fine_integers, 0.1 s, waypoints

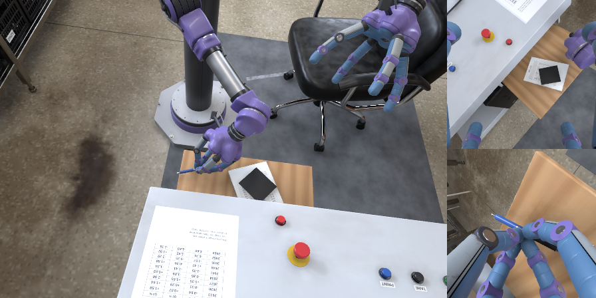R 590 -305 59, -6 -60 -80, 76 49 -43, 0, tips 0 -8 179, 16 -1 178, 0 11 179, -13 1 180. L 727 22 467, 28 -69 -67, -74 -60 30, 195, tips 0 110 179, 110 0 179, 0 -110 179, -110 0 179. Camera 976 -526 999, -38 30 -87, 49 87 8
58961,-30498,5876,11981,25227,-8800,0,0,-841,17851,1627,-133,17843,5,1076,17902,-1277,87,17968,72724,2178,46668,22582,-9050,7589,19540,0,10978,17881,10987,6,17877,6,-10986,17877,-10987,0,17877

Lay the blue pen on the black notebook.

58946,-30466,5852,11956,25236,-8852,0,0,-541,17676,1239,26,17639,40,525,17604,-628,77,17661,72721,2176,46668,22582,-9050,7590,19540,0,10979,17881,10987,6,17877,6,-10987,17877,-10987,0,17877
